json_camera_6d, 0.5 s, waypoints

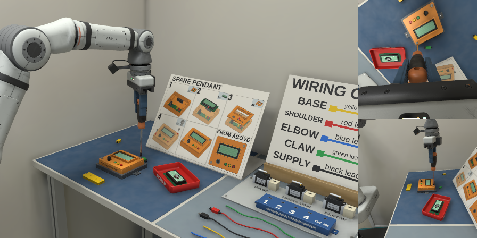R -125 -28 1187, -3 94 33, -47 -30 83, 32. Camera 566, 2 -95 -32
{"arm": {"position": [-0.125, -0.028, 1.187], "rotation": [-0.882, 0.134, -0.453, -0.471, -0.301, 0.829], "gripper": 0.032}}

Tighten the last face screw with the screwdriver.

{"arm": {"position": [-0.125, -0.028, 1.187], "rotation": [0.106, 0.326, -0.939, -0.994, 0.010, -0.109], "gripper": 0.022}}
